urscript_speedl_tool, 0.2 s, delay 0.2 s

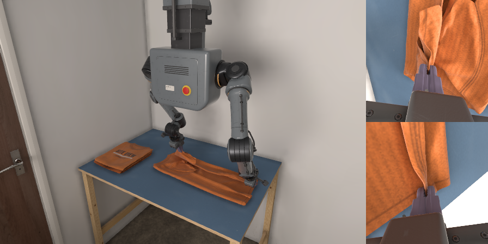R 404 867 1209, 35 77 53, 42 -64 64, 4. L -26 761 1435, 23 88 41, -56 47 -68, 3. Base. Camera 892, 0 37 93, 100 1 0

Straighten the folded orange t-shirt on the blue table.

speedl(in_tool([-0.002, -0.006, -0.005, 0.00, 0.00, 0.00]), a=5) # right
rq_move(238) # right
speedl(in_tool([0.011, 0.102, 0.054, 0.21, 0.02, 0.15]), a=5) # left
rq_move(255) # left
set_base([0.000, 0.000, 0.00])
